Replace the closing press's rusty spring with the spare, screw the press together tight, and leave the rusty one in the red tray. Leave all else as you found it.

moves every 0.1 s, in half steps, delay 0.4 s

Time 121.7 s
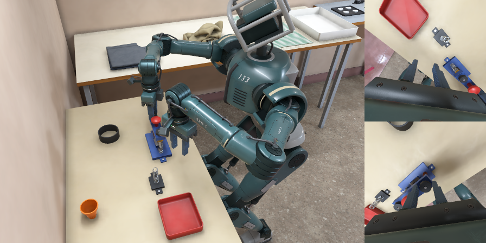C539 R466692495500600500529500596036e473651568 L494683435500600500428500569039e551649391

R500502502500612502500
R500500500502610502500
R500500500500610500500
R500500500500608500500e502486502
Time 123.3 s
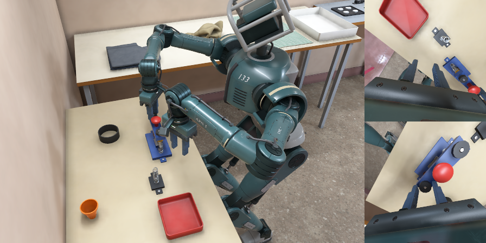C539 R466692495500600500456500410036e475641569 L494683435500600500428500569039e551649391

R500500500500506500500
R500500500500482500500
R500500500500442500500
R500498500498408500500
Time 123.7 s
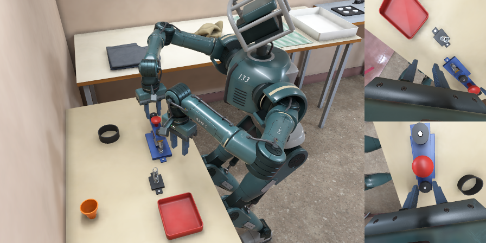C539 R467692495500600500407500463035e475638569 L494683435500600500428500569039e551649391

R500498500498392498500
R500498500500388498490
R500498500500386500500
R500498500500386500500
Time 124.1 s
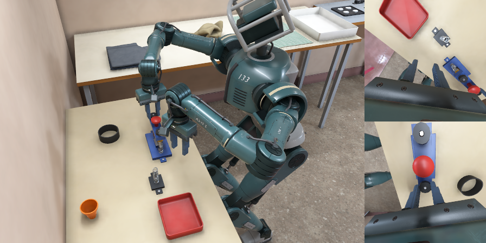C539 R467692495500600500415500448028e475639569 L494683435500600500428500569039e551649391

R500498500500388500500
R500498500500388498500
R500498500500388498500
R500498500498388498500
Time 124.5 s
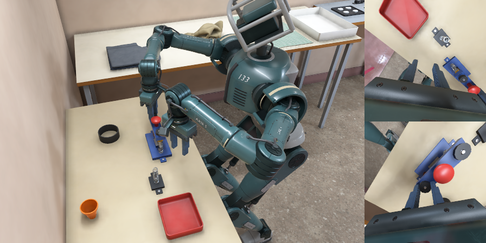C539 R466692495500600500490500400028e474644569 L494683435500600500428500569039e551649391

R500496500498388498500
R500496500500386498500
R500496500500386500500
R500496500498388498500e500500500
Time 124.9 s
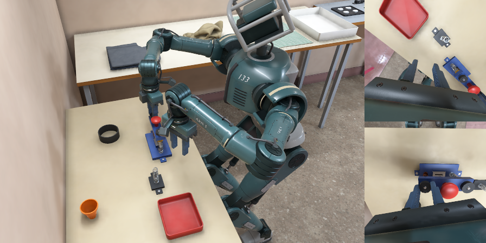C539 R466692495500600501567501426028e473647568 L494683435500600500428500569039e551649391

R500496500498388498500
R500496500500388500500
R498496500500386500500
R498496500500386498500
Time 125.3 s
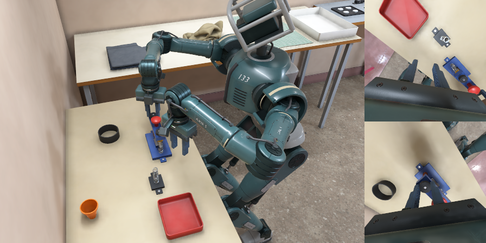C539 R467692494500600500600500500027e473649568 L494683435500600500428500569039e551649391

R498496500500390498500
R498496500500388500500
R498496500500388500500
R498496500500388500500
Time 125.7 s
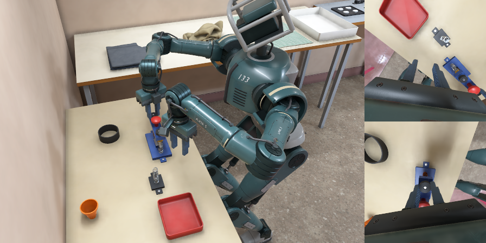C539 R467692495500600500574500567027e473650568 L494683435500600500428500569039e551649391

R498494500500386500500
R498494500498388500500
R498494498498390498500
R498494498500396498500
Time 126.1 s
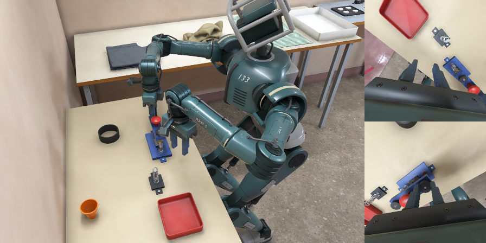C539 R467692495500600500501500600027e472652568 L494683435500600500428500569039e551649391

R498494498500434500500
R500494498498474500500
hold
hold
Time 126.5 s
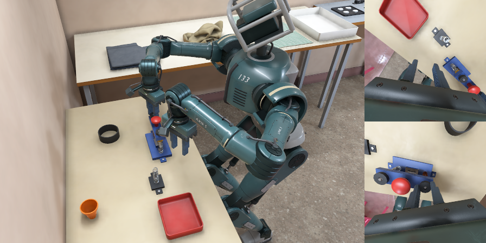C539 R467692495500600500420500560027e472654567 L494683435500600500428500569039e551649391

R500494498500508500510
R500494498500522500508
R500498500500558500500e502478506
R500504500500592500500e504466508
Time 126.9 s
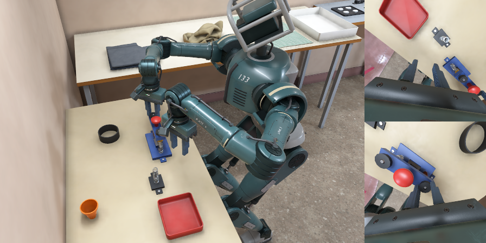C539 R467692495500600500409500542027e472655567 L494683435500600500428500569039e551649391

R500502500500606502500
R500500500500610502500
R500500500500610500500
R500500502500612500500
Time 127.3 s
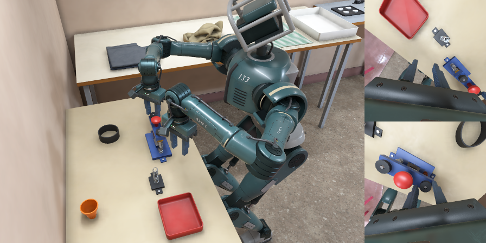C539 R466691494500600500421500561035e472652567 L494683435500600500428500569039e551649391

R500500500500612500500
R500500500500610500500e502486502
R500502500500610500500
R500500500500612502500
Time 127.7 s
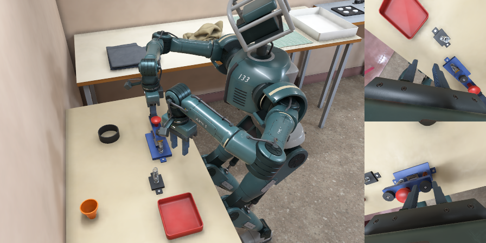C539 R466691495500600500499500600035e473648568 L494683435500600500428500569039e551649391

R500500500500612502500
R500500500500610500500
R500500500500610500500e504484500
R500500500502610500500
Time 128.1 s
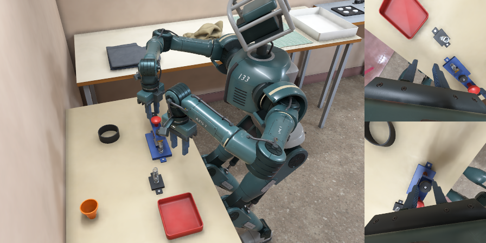C539 R466692495500600500565500576035e473646568 L494683435500600500428500569039e551649391

R500500500502610502500
R500502500500610502500
R500500500500610502500
R500500502500610500500e506480502
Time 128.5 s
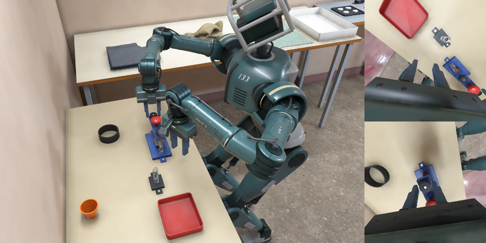C539 R466692495500600500600500503035e474644569 L494683435500600500428500569039e552649391

R500500500500612500500
R500500500500612502500
R500500500500612502500
R500500500500610500500
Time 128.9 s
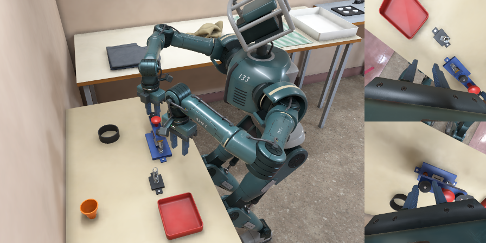C539 R466692495500600500563500422035e475639569 L494683435500600500428500569039e552649391

R500500500500612500500
R500500500502610500500e510476496
R500502500502608500500
R500500500500604502500
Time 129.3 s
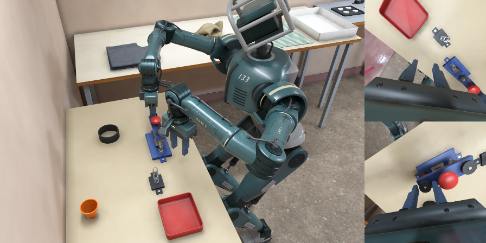C539 R466692495500600500485500401035e476636569 L494683435500600500428500569039e551649391

R500500500500572502500
R500500500500536500485
R500500500500506500500
R500500500500482500500
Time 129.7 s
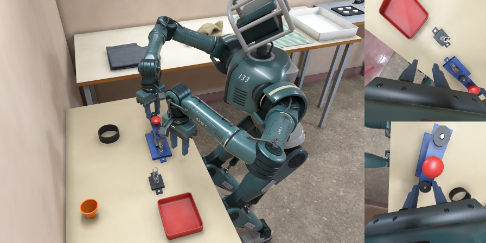C539 R466692495500600500423500436035e478632568 L494683435500600500428500569039e551649391

R498498500500444500500
R498498500500408498500
R498498500500390498500
R500498500500386498490
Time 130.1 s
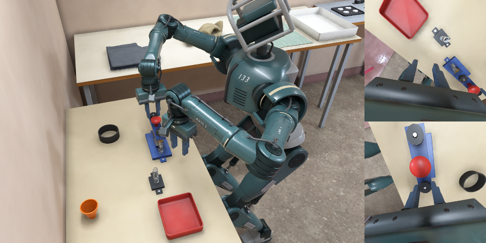C539 R467692495500600500407500464028e479631568 L494683435500600500428500569039e551649391

R500498500500388498500
R500498500500388498500
R500498500500386498500
R500498500498388498500e496512502
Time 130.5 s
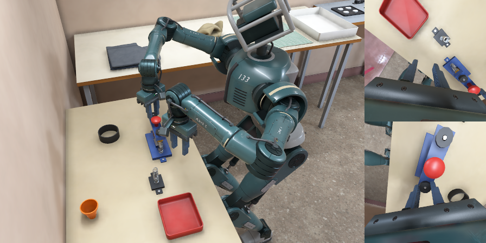C539 R467692495500600500442500419027e477634568 L494683435500600500428500569039e551649391

R500498500498390498500
R500496500498388498500
R500496500498386498500
R500496500498388498500
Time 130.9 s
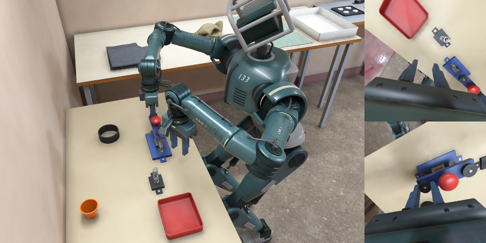C539 R467692495500600501532501405027e475639569 L494683435500600500428500569039e551649391

R500496500500390498500
R500496500500390498500
R500496500500388498500
R500496500500386498500
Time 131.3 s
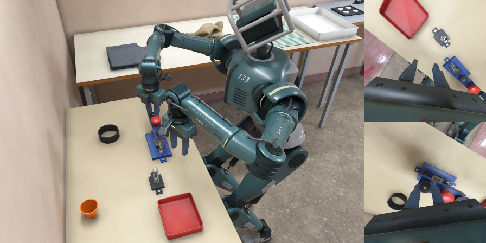C539 R467692494500600500587501451027e474642569 L494683435500600500428500569039e551649391

R498496500500388498500e498508500
R498496500500388498500
R498496500500388498500
R498494500500388498500
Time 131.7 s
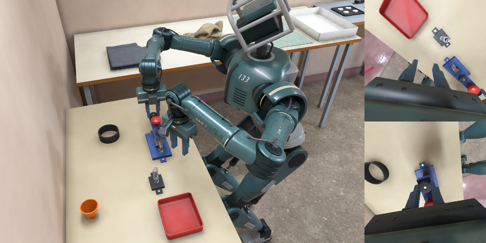C539 R467692494499600500595501531027e474645569 L494683435500600500428500569039e551649391

R498494500500388498500
R498494500500388500500
R498494500500386500500
R498494500500386500500
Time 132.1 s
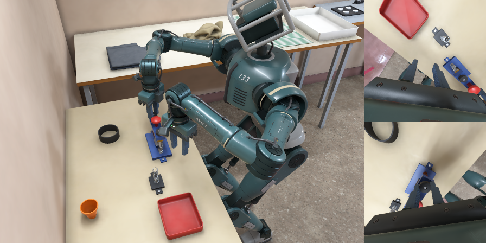C539 R467692495500600500531500595027e473648568 L494683435500600500428500569039e551649391

R498494500500388500500e500502498
R498494498500396500500
R498494498500434500500
R500494498500476500500
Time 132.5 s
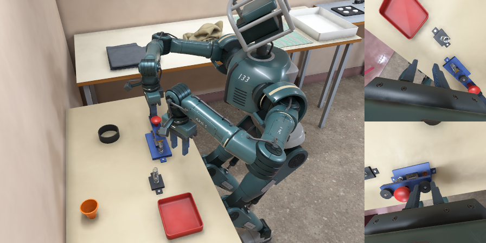C539 R467692495500600500460500592027e473650568 L494683435500600500428500569039e551649391

hold
hold
R500494498500510500510
R500494498500524500508
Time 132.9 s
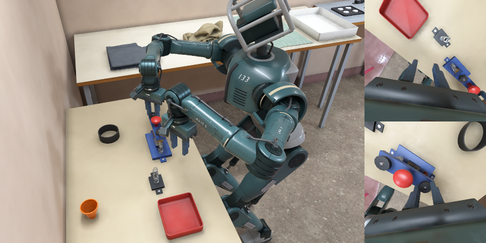C539 R467692495500600500410499543027e472652568 L494683435500600500428500569039e551649391

R500494498500558500500
R500500500500592500500
R500502500500606500500e502488504
R500502502500610500500
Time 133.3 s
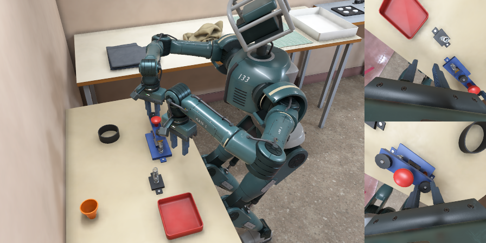C539 R466691495499600500412499547032e472651568 L494683435500600500428500569039e551649391

R500502500500612500500
R500500500500612500500
R500500500500610502500
R500500500500610502500
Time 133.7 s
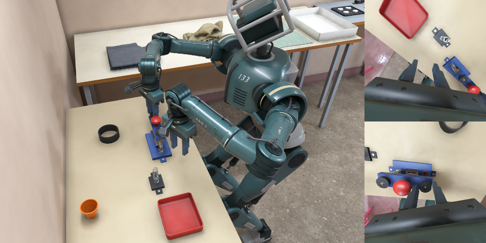C539 R466691495500600500459500591035e473649568 L494683435500600500428500569039e551649391

R500502500500610500500e504482502
R500500500500610500500
R500498500500612500500
R500500500500612500500
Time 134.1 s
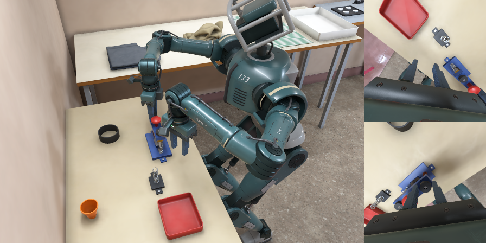C539 R466691495500600500540500592035e473647568 L494683435500600500428500569039e551649391

R500502500500610502500
R500500500502612502500
R500500500500612500500
R500500500500612500500
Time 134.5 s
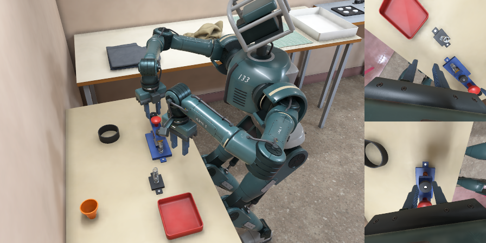C539 R466691494500600500594500534035e474644569 L494683435500600500428500569039e551649391

R500500502500610500500
R500500500500610502500
R500500500502610502500e506478500
R500500500502610500500
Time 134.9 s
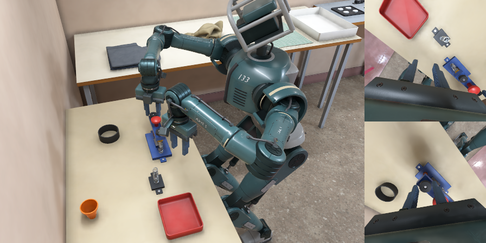C539 R466692495500600500588500453035e475642569 L494683435500600500428500569039e551649391

R500500500500610500500
R500502500500612502500
R500500500500610502500
R500500500500610500500e510476498
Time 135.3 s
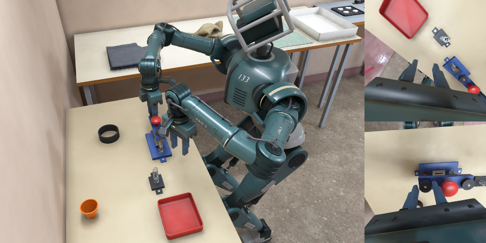C539 R466691495500600500526500404035e476638569 L494683435500600500428500569039e551649391

R500500500500612500500
R500500500502606500500
R500500500500572500500
R500500500500534500485
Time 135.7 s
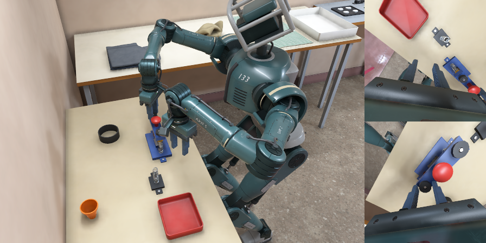C539 R466692495500600500447500415035e477634569 L494683435500600500428500569039e552649391

R500500500500506500500
R500500500500482500500
R498500500500444500500
R498500500500408500500
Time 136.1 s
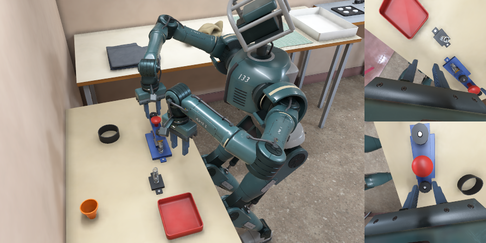C539 R466692495500600500407500463035e478631568 L494683435500600500428500569039e551649391

R500500500500392500500
R500498500498386498490
R500498500500386498500
R500498500500386500500
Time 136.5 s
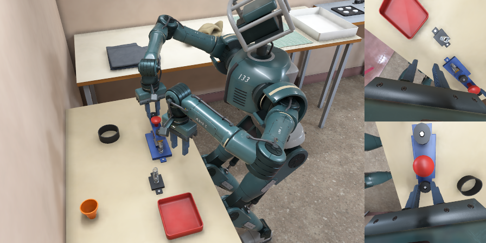C539 R467692495500600500420500440028e478633568 L494683435500600500428500569039e551649391

R500498500498388500500
R500498500500388498500
R500498500500388498500
R500498500498388498500e496512502
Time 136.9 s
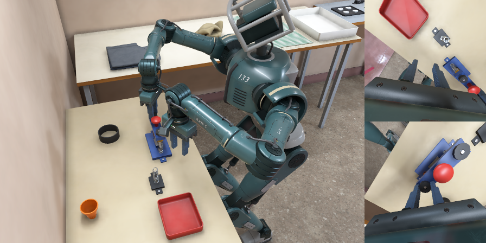C539 R466692495500600500490500400027e476638569 L494683435500600500428500569039e551649391

R500498500498386498500
R500498500500388498500
R500498502500388498500
R500496502500388498500
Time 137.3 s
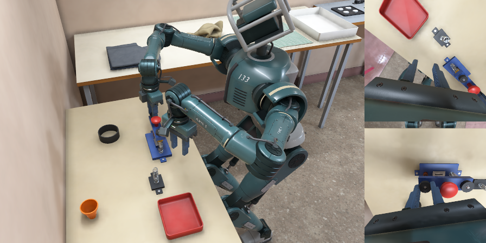C539 R466692494500600501567501426027e475641568 L494683435500600500428500569039e551649391

R500496502500388498500
R500496500500386496500
R498496500500388498500e498508498
R498496500500388498500
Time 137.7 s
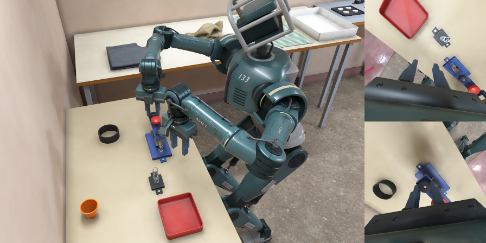C539 R467692494499600500599501490027e474644569 L494683435500600500428500569039e551649391

R498496500500388498500
R498496500500390500500
R498496500500388500500
R498496500500388500500
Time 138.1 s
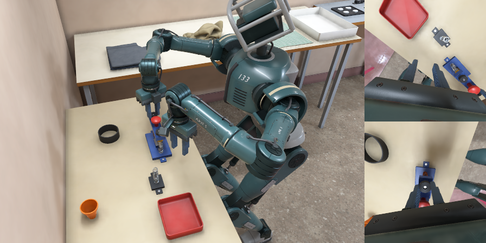C539 R467692494500600500566500575027e473647569 L494683435500600500428500569039e552649391

R498496500500388500500
R500500500500388500500
R500500500500388500500
R500500500500394500500
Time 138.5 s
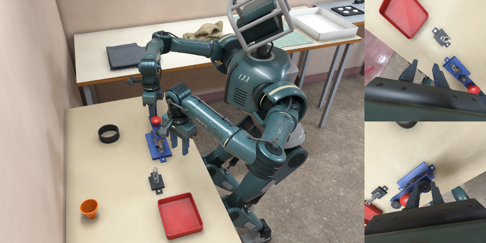C539 R467691495500600500490500599027e473650568 L494683435500600500428500569039e551649391

R500500498500434500500e500500496
hold
hold
R500500500500500500500
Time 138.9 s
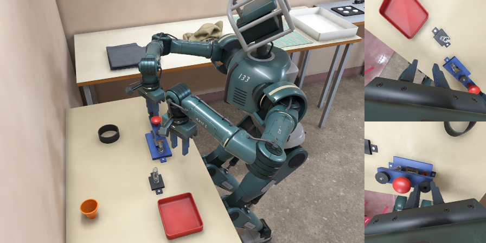C539 R466691495500600500426500567027e472651568 L494683435500600500428500569039e551649391

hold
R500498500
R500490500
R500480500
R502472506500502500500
